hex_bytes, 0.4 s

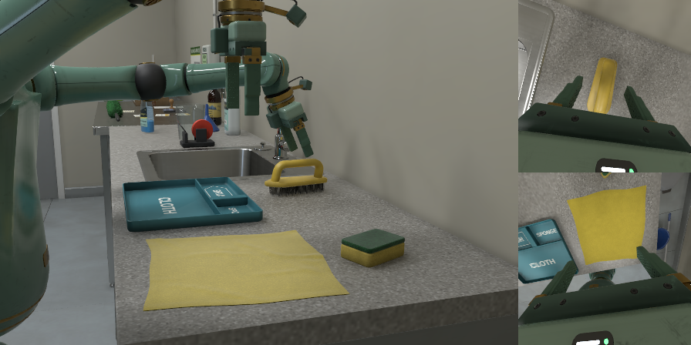R -27 65 805, 0 100 0, 28 0 -96, 110. L 101 210 1253, 37 91 15, 37 0 -93, 76. Base. Camera 1231, 0 21 98, 100 0 0

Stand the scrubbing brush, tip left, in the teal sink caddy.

8008008008008008000007CB80D874800800800563800800800
